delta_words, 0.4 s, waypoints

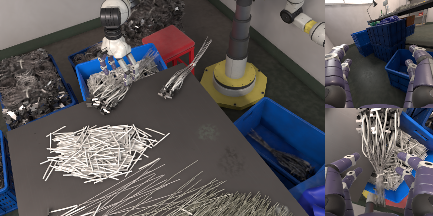R -327 1088 1164, -6 99 -8, -78 0 62, 127, tips 30 -77 235, 29 76 235, -29 77 235, -29 -77 235. L 1043 1372 1230, -22 7 -97, -95 23 23, 202, tips 29 117 235, 29 -117 234, -29 -117 234, -29 117 234. Camera 1966, -7 77 64, 100 9 0

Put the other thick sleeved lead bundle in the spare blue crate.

R left 3 down 60 near 7 tipaway 5 ccw 1 tipright 3 close 1i500500500m500500500r500500500 L right 0 tipaway 0
